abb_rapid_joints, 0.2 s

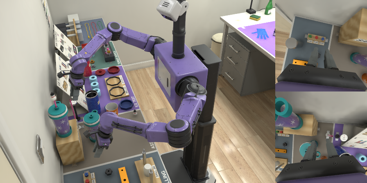R joints 116 28 66 83 81 79 14, 624 -109 1081, 31 10 -95, 25 -97 -1, 34. L joints 107 58 66 110 53 74 37, 566 246 984, 42 0 -91, 1 -100 0, 24. Torso joints 786. Base. Camera 547 1139 2019, -18 -77 -62, -96 27 -6
T_ROB_R: MoveAbsJ [115.8,28.4,66.4,82.9,80.7,79.0,14.3], vmax, fine, tool0;
T_ROB_R: g_MoveTo 34.1;
T_ROB_L: MoveAbsJ [106.7,57.5,65.9,109.7,53.3,74.2,36.5], vmax, fine, tool0;
T_ROB_L: g_MoveTo 23.8;
Set_torso [786.1];
Set_base [0.0,0.0,0.0];

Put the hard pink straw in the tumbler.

T_ROB_R: MoveAbsJ [115.0,27.2,64.9,74.8,82.0,82.3,10.3], vmax, fine, tool0;
